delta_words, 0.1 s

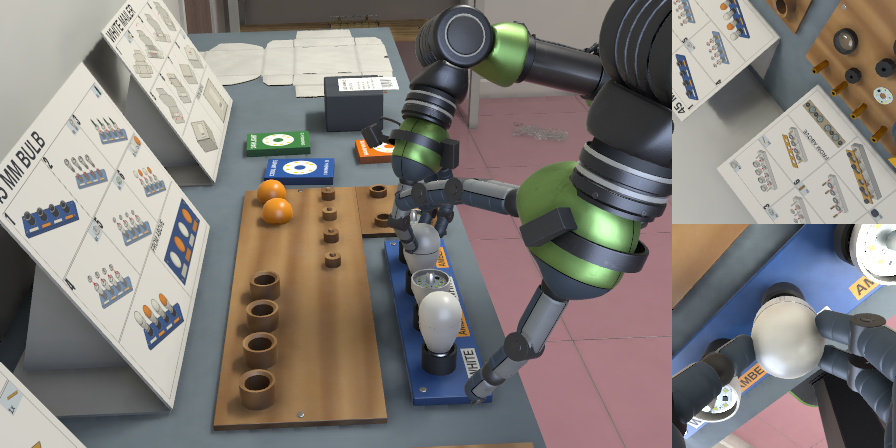R 93 493 921, 2 100 4, 57 -4 82, 33, tips 0 -24 144, 12 26 146, -12 26 146. L 78 332 533, -63 65 43, 25 69 -68, 126, tips 0 75 145, 12 -74 147, -12 -74 147. Base. Camera 581, -1 46 89, 100 2 0

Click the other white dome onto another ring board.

R right 2 down 14 away 1 tipaway 0 close 15t500519493i500483495m500484496 L left 1 tipaway 0
